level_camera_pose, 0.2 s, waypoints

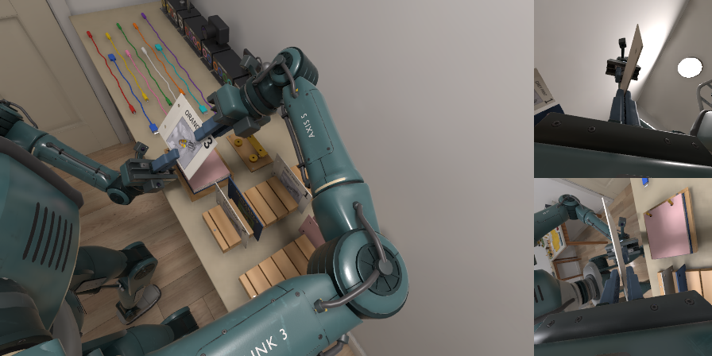R -65 414 342, -69 72 -6, 63 64 43, 13. L -129 481 335, 69 -72 6, -62 -64 -45, 1. Base. Camera 665, 12 85 52, 99 -14 0
R484604336431572494563564543013 L468620334569428506438436455001 B500500500

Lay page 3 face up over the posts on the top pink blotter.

R484604336431572494563564543026 L468620334569428506438436455000
